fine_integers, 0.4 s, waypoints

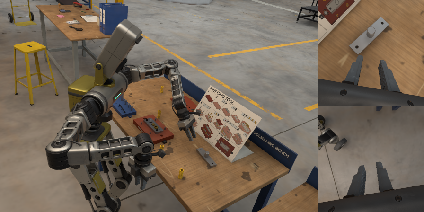R 375 -360 191, 0 0 -100, 87 -50 0, 22. L 508 147 109, 52 -14 -84, -26 -96 0, 33. Base. Camera 588 -1111 1032, -19 84 -51, 95 29 10
37465,-35998,19087,-27140,-15768,-3,2226,50834,14744,10851,29226,-3922,8601,3262,0,0,0

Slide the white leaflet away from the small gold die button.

37461,-35991,19084,-27138,-15769,1,2226,49627,18014,16457,27805,-3788,9301,4962,-1,-3,-1
